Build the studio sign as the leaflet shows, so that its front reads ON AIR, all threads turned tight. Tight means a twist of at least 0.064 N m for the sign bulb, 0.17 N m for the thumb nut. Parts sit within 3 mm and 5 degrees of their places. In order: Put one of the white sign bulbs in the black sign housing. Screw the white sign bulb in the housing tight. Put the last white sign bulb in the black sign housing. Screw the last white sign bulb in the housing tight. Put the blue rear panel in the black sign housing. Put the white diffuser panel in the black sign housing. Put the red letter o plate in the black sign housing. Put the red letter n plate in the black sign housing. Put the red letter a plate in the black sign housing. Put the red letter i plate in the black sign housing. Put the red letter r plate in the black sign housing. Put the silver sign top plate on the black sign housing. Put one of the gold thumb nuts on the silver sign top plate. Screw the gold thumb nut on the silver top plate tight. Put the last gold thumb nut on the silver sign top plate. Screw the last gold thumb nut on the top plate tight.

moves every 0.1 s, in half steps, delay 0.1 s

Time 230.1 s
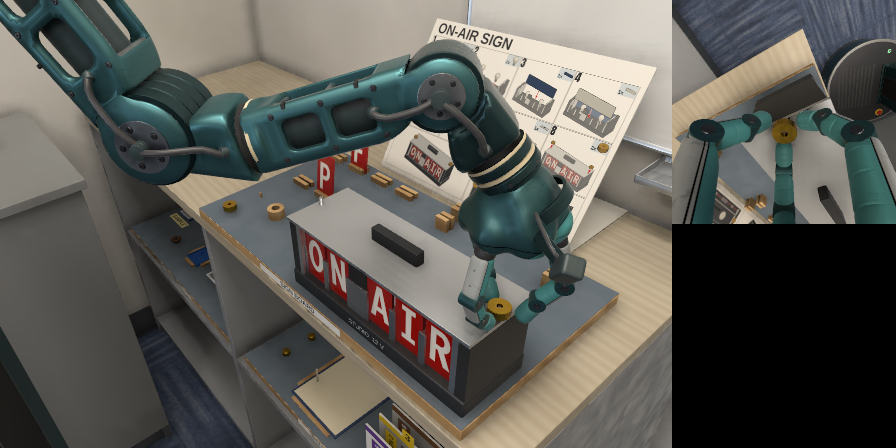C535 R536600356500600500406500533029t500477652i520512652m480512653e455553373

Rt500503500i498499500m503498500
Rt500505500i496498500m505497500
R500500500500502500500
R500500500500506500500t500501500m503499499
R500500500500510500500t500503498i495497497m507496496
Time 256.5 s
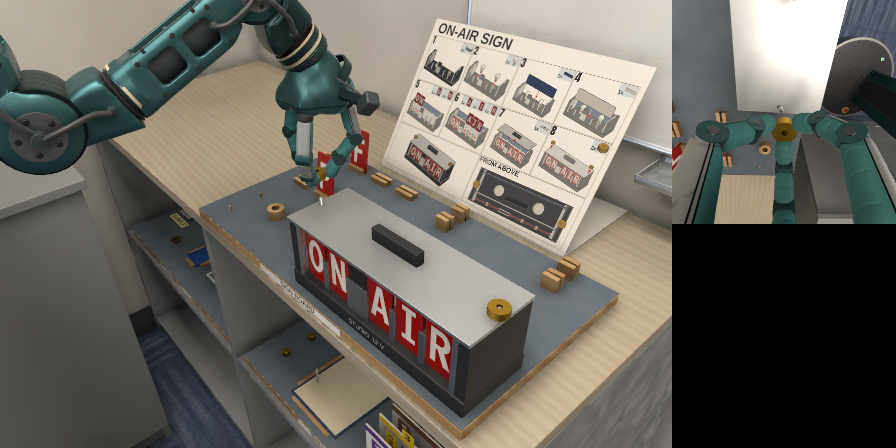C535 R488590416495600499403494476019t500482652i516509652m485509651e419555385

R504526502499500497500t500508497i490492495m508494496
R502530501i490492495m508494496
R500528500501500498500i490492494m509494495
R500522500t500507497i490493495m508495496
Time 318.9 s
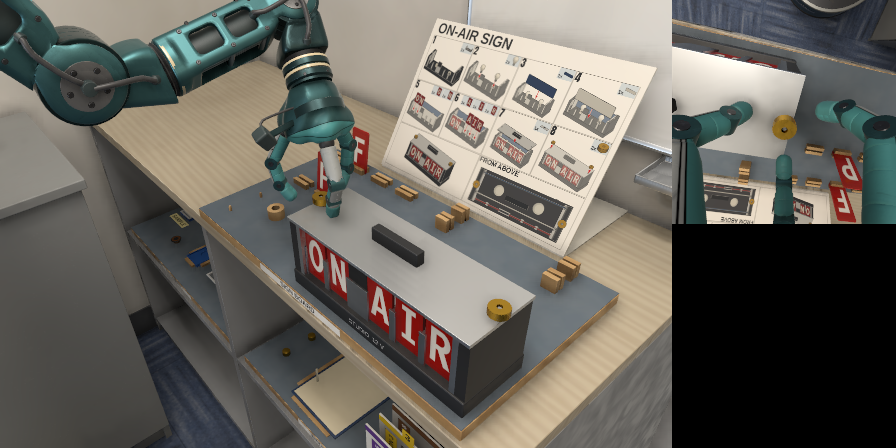C535 R489598416500600500458500591070t500457652i538522652m463521652e427547396

R498478499501466498500
R495478498503478493500
R489478495506492487500
R480468491509500480500
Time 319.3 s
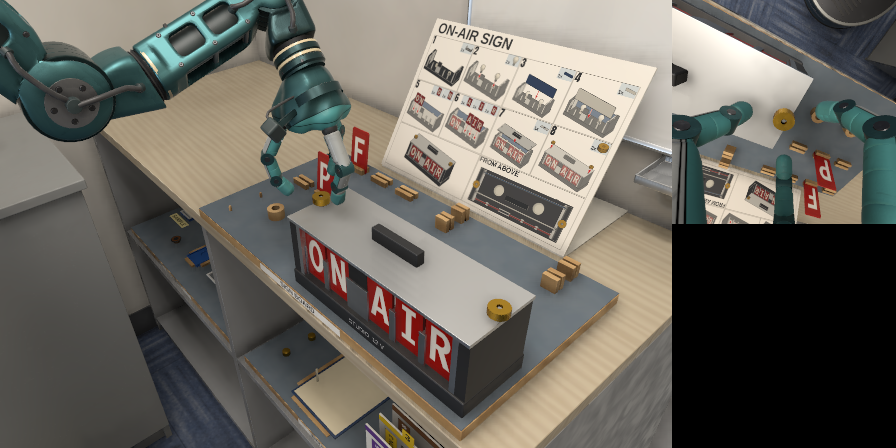C535 R488594416505600502443501582070t500457652i538522652m463521652e422551393

R469454486510502476500
R459434480508500482500
R451422476
R451426476506500492500
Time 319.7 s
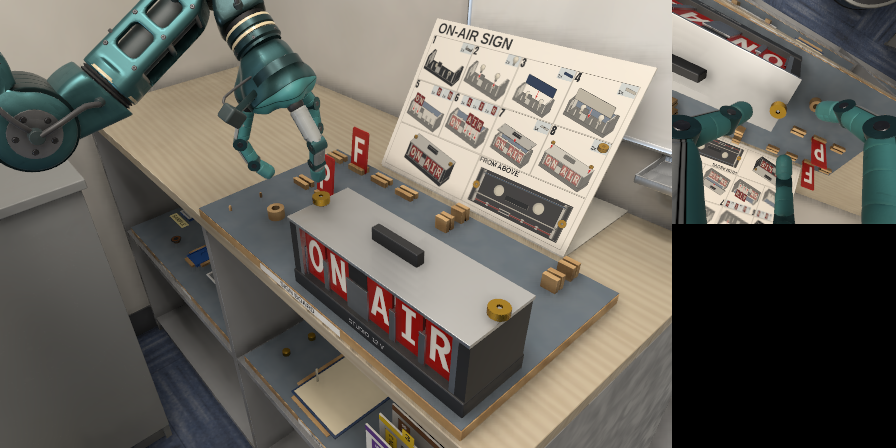C535 R481582412518598508444504583070t500457652i538522652m463521652e414556389

R456438481509500484500
R463454484510500478500
R473470488510500476500
R481482489508502482500
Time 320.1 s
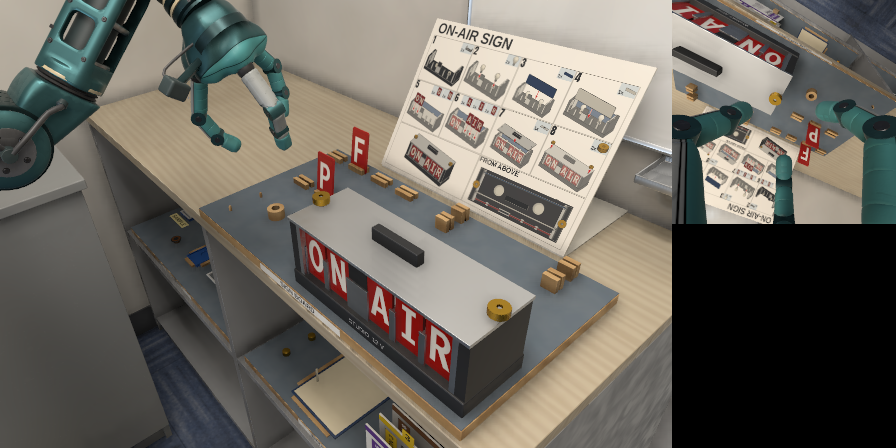C535 R472569408533593515444506583070t500457652i538522652m463521652e404560384

R487490494506502487500
R496496498503500493500
R500500500
hold
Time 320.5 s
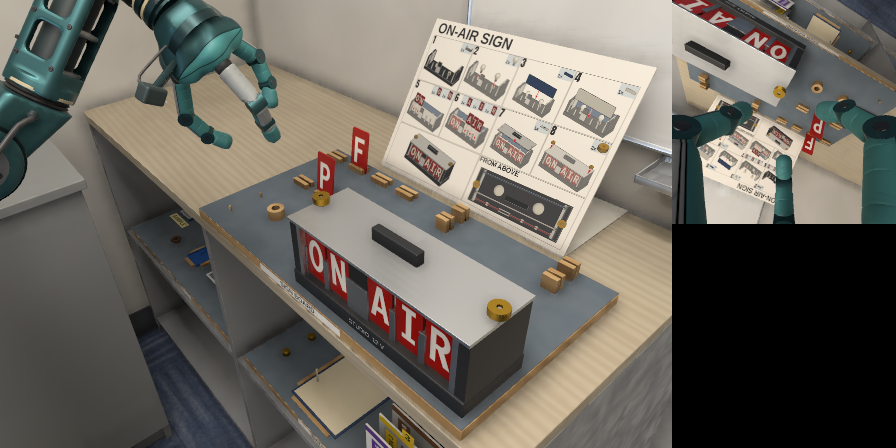C535 R471568408539591517445507583070t500457652i538522652m463521652e400561381

hold
hold
hold
hold
hold
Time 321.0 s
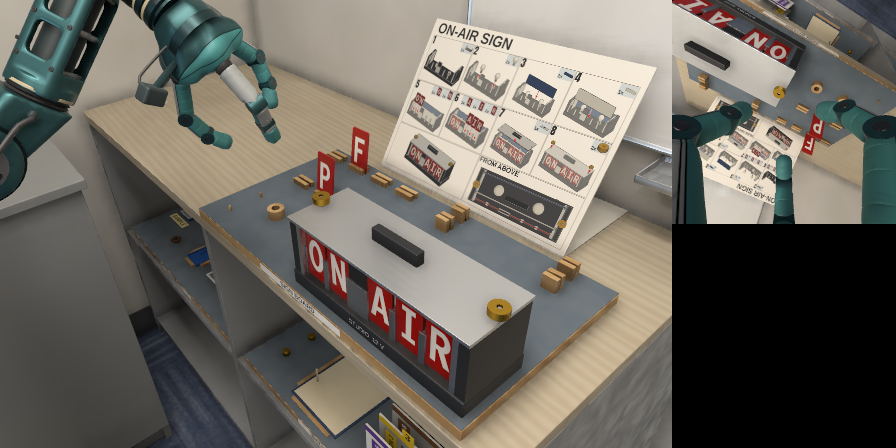C535 R471568408539591517445507583070t500457652i538522652m463521652e400561381

hold
hold
hold
hold
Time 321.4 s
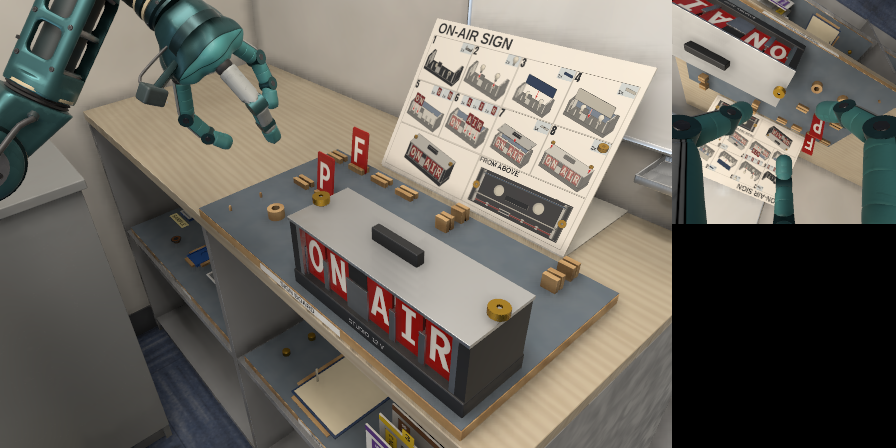C535 R471568408538591517445507583070t500457652i538522652m463521652e400561381

hold
hold
hold
hold
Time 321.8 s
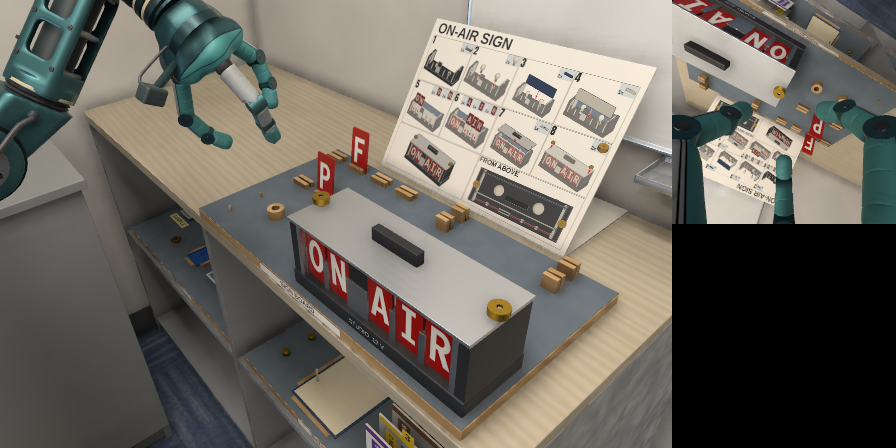C535 R471568408538591517445507583070t500457652i538522652m463521652e400561381

done
